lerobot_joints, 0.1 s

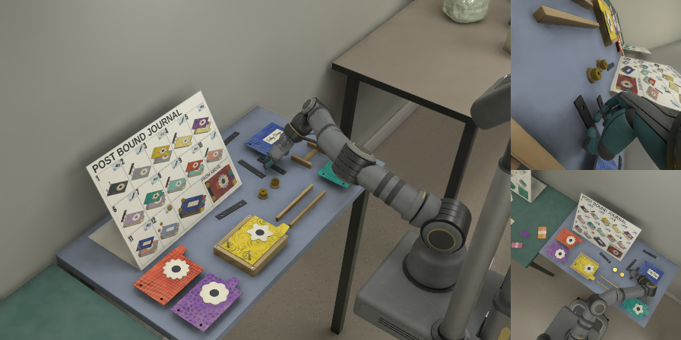R joints -12 70 -65 66 104 88 -145, 621 -75 1, 42 -3 -91, 9 100 0, 6, tips 15 25 91, 15 50 92, 6 37 57. Torso joints 458. Base. Camera -220 1197 1264, 44 -63 -64, -80 -60 4
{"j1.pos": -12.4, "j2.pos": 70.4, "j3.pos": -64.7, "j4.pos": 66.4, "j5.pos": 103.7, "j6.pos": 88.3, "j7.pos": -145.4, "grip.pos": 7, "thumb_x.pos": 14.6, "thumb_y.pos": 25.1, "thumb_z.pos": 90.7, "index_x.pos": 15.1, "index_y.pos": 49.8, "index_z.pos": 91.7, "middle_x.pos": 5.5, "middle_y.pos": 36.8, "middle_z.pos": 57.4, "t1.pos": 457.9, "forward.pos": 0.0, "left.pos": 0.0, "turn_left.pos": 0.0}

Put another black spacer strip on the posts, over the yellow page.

{"j1.pos": -12.9, "j2.pos": 69.9, "j3.pos": -64.9, "j4.pos": 66.6, "j5.pos": 103.4, "j6.pos": 88.3, "j7.pos": -145.0, "grip.pos": 0, "thumb_x.pos": 15.7, "thumb_y.pos": 33.2, "thumb_z.pos": 87.3, "index_x.pos": 16.4, "index_y.pos": 42.2, "index_z.pos": 88.2, "middle_x.pos": 5.5, "middle_y.pos": 36.8, "middle_z.pos": 55.6, "t1.pos": 457.9, "forward.pos": 0.0, "left.pos": 0.0, "turn_left.pos": 0.0}
